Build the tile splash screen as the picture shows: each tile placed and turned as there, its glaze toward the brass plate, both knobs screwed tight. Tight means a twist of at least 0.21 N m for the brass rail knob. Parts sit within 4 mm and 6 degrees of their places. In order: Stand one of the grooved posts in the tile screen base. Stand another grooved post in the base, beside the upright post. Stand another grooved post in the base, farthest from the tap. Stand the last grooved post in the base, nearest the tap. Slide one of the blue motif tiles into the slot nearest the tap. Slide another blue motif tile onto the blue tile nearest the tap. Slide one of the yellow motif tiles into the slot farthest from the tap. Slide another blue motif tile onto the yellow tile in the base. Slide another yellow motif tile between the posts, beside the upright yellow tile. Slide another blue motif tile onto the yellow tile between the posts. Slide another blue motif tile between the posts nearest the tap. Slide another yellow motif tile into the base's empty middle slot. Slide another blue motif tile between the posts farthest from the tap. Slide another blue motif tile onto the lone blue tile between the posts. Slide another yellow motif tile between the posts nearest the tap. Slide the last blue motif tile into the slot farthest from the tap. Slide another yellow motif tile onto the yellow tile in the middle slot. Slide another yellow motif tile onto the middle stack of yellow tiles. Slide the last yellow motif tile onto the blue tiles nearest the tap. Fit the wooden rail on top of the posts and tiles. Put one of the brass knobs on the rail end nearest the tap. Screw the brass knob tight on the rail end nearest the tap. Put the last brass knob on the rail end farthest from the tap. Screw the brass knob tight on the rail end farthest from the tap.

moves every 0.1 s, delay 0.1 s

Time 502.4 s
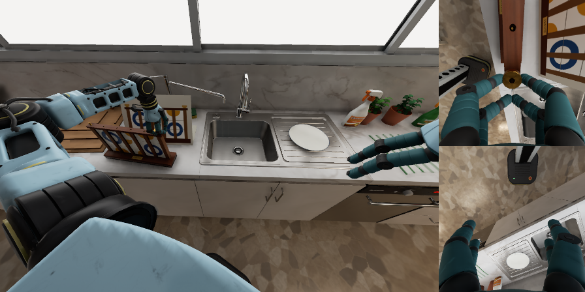C549 R579557278500600500415500553112t519434631i519566631m481566631r481434631e609511209 L435617375500600501518499598022t519519630i519481630m481494626r481506627e400552307 E532549

hold
hold
L500499499
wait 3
L500500499t500494498i500511496m500502499r500498499
L500501499501499500500t500499500i500502500m500501500r500499500
L500501499501497500500t500502500i500498500m500498500r500502500
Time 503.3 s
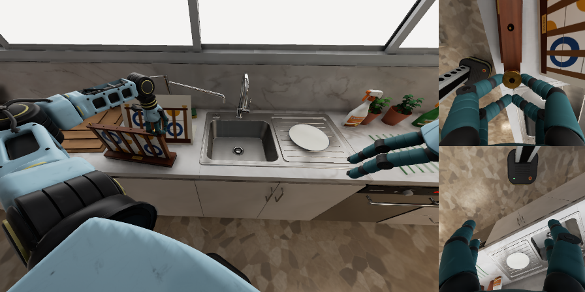C549 R579557278500600500415500553112t519434631i519566631m481566631r481434631e610511208 L435617375501600501521499598022t519519630i519481630m481494626r481507627e400553306 E532549

L500500499500495500500t500504500i500497500m500496500r500504500
L500497500500489500500t500508500i500492500m500488501r500512501
L500494501499481501500t500508500i500490500m500484503r500516503
L500491503499469501500t500505501i500494501m500485504r500515504
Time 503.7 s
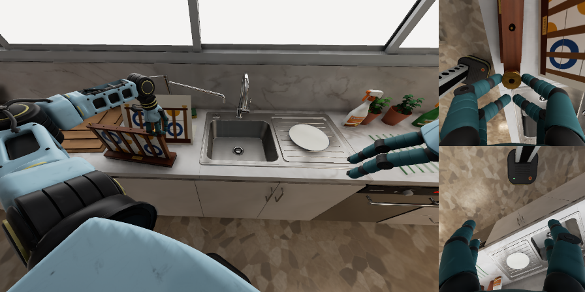C549 R579557278500600500415500553112t519434631i519566631m481566631r481434631e610511208 L435617375501600501517499599030t519524630i519477630m481489627r481511627e400553306 E532549

L500491504499457501500i500498501m500489503r500511503
L498492506499444500500m500493502r500507502
L497494508499434500500
L494496508500428500500m500497500
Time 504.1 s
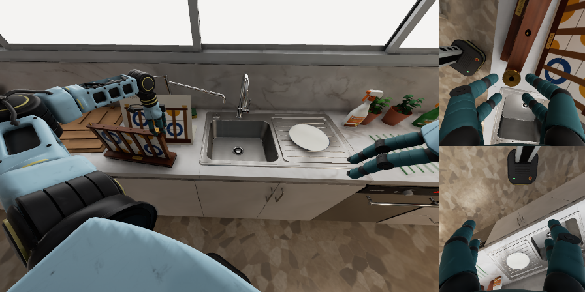C549 R579557278500600500415500553112t519434631i519566631m481566631r481434631e610511208 L435615377500600500476500597041t519529631i519471631m481474631r481526631e402548308 E532549

L492497507500426500500
L490498505500425500500m500499500r500501500
L489499503500425500500
L489499500500424500500
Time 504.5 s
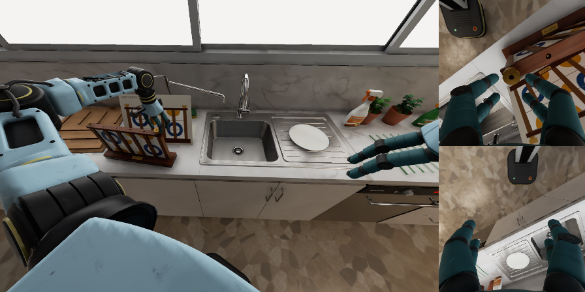C549 R579557278500600500415500553112t519434631i519566631m481566631r481434631e610511208 L433614380500600500414500551041t519529631i519471631m481472631r481528631e404544310 E532549

L488498498500424500500
L489498495500424500500e493513494
L489499493500425500500e491518492
L491499491500425500500
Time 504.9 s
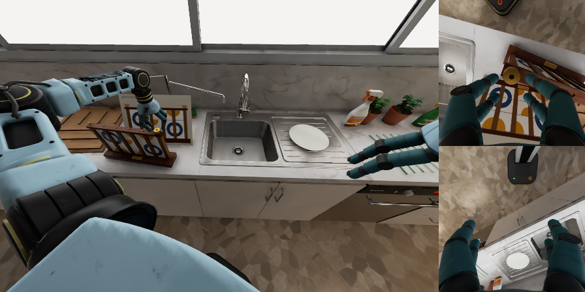C549 R579557278500600500415500553112t519434631i519566631m481566631r481434631e610511208 L429614380500600499404500471041t519529631i519471631m481472631r481528631e403545309 E532549

L492499489500424500500
L494499487500424500500
L496499486500424500500
L499500486500424500500
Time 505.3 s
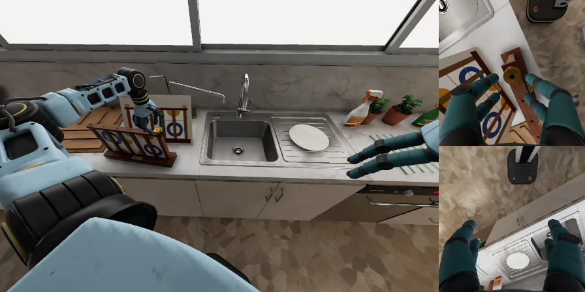C549 R579557278500600500415500553112t519434631i519566631m481566631r481434631e610511208 L427614378501600500457500410041t519529631i519471631m481472631r481528631e400554306 E532549

L501500486500424501500
L504499486500424500500
L506499487500425500500
L508499489500425500500e499509496
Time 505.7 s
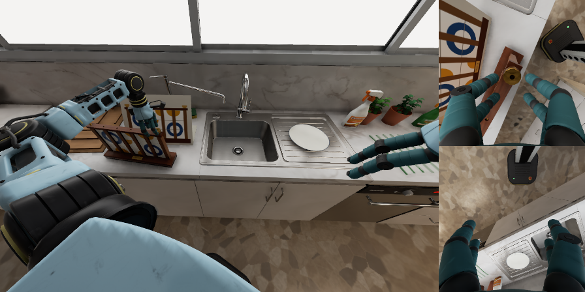C549 R579557278500600500415500553112t519434631i519566631m481566631r481434631e610511208 L426614374500600500537500407041t519529631i519471631m481472631r481528631e399562302 E532549

L509499491500425500500
L510500493500424500500
L512500495500424500500
L512501497500424500500
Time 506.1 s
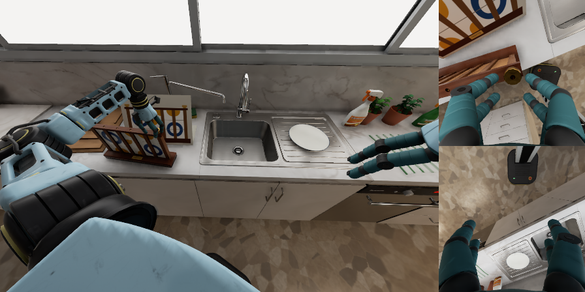C549 R579557278500600500415500553112t519434631i519566631m481566631r481434631e610511208 L429614371500600500593500464041t519529631i519471631m481472631r481528631e398565301 E532549

L512502499500426500500e502490506
L510503501500436500500
L508503502500449500500
L505502501500468499500
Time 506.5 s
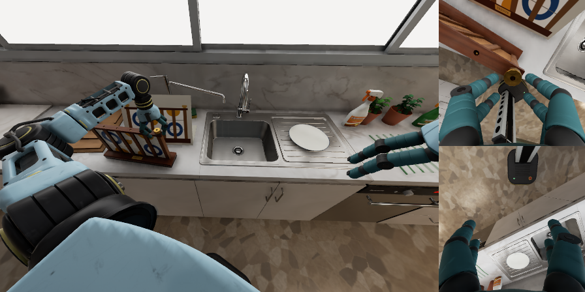C549 R579557278500600500415500553112t519434631i519566631m481566631r481434631e610511208 L433615371499600500591501542041t519529631i519471631m481472631r481528631e399564303 E532549

hold
hold
hold
hold
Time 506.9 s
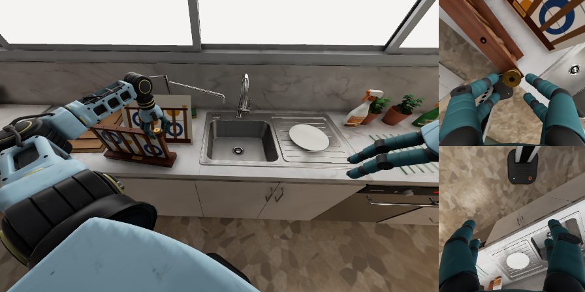C549 R579557278500600500415500553112t519434631i519566631m481566631r481434631e610511208 L434616372500600500576500565041t519529631i519471631m481472631r481528631e399562303 E532549

hold
Lt499488500i500512500m500512500r500488500
L500499497500501500500
L500499497500503500500t500496500i500503500m500503500r500497500
L499499497500507500500t500496498i500507498m500507498r500493498
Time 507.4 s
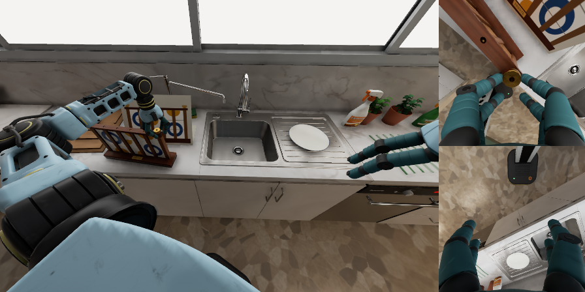C549 R579557278500600500415500553112t519434631i519566631m481566631r481434631e610511208 L434616372500600500576500565025t518520632i519479632m481481631r481520631e399562303 E532549

L498499496501515500500t500491496i500514495m500512495r500487495
L496499495501527500500t500487495i500520492m500519493r500481492
L493499495501545500500m500514494r500485494
L490499495500561501500t500487495i500520492m500509496r500491496
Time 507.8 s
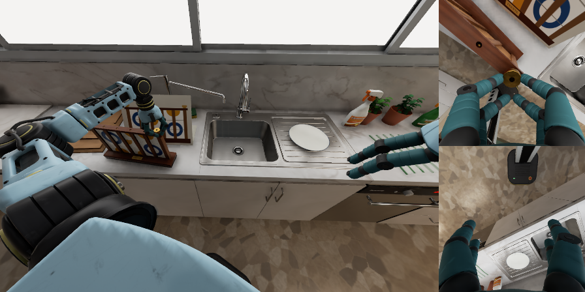C549 R579557278500600500415500553112t519434631i519566631m481566631r481434631e610511208 L433616371500600500587500550022t519519630i519481631m481493626r481507626e399564303 E532549

L489498496500572501500t500487496m500506498
L488499498500577501500i500519493r500495498e498499497
L488499501500579500500e498495499
L488499504500579500500e499492501
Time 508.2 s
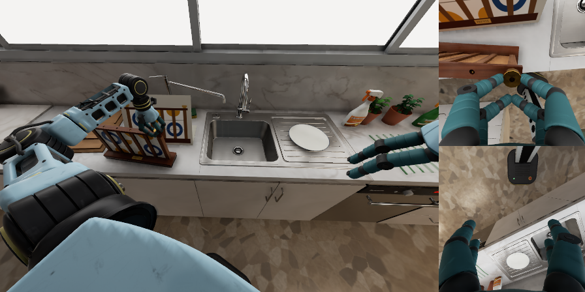C549 R579557278500600500415500553112t519434631i519566631m481566631r481434631e610511208 L430616371500600500597500476022t519519630i519481631m481494627r481506626e398566301 E532549

L490499506500579500500e500488504
L492499508500580500500e501485505
L494499509501580500500e502479509
L497499510501580500500e503475509
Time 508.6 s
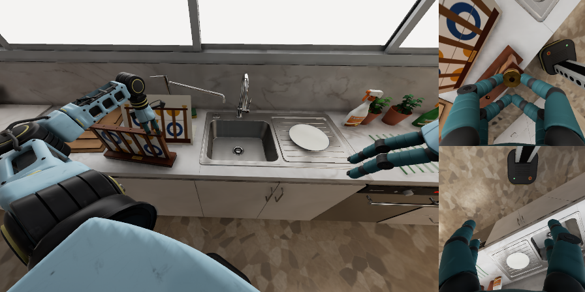C549 R579557278500600500415500553112t519434631i519566631m481566631r481434631e609511208 L427616374500600500545499411022t519519631i519481631m481494627r481506626e398563302 E532549

L500499511501580500500e505469512
L502498511501580500500e509466514
L505498510500579500500
L507498508501579500500
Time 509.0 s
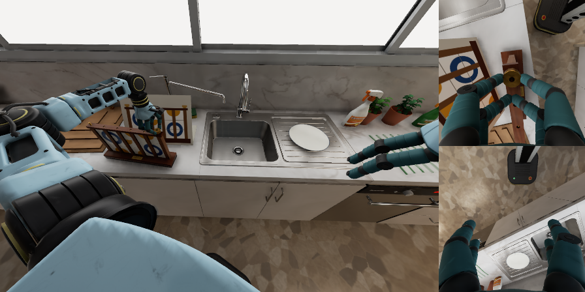C549 R579557278500600500415500553112t519434631i519566631m481566631r481434631e610511208 L427616377501600500460500408022t519519630i519481631m481494627r481506626e400555305 E532549

L509499506501579500500
L511499505501580500500
L512499502500580500500
L513499499500580501500
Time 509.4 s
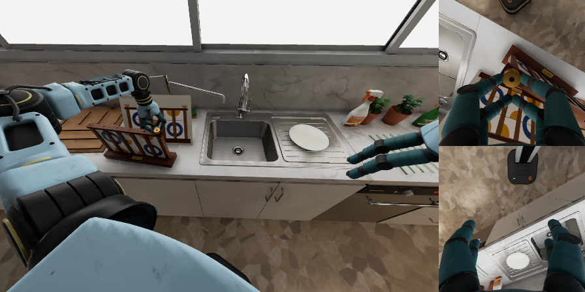C549 R579557278500600500415500553112t519434631i519566631m481566631r481434631e610511208 L429616380500600500404500471022t519519630i519481631m481494627r481506626e403546309 E532549

L513499496500580500500
L512499494500580500500
L511499491500580500500
L509499489501580500500
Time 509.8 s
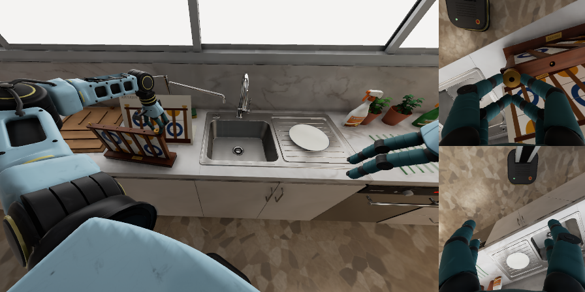C549 R579557278500600500415500553112t519434631i519566631m481566631r481434631e610511208 L433616379500600499416500554022t519519630i519481631m481494627r481506626e405544310 E532549

L507499487501579500500
L504499486500577500500
L502499487500566500500
L501499490500552500500
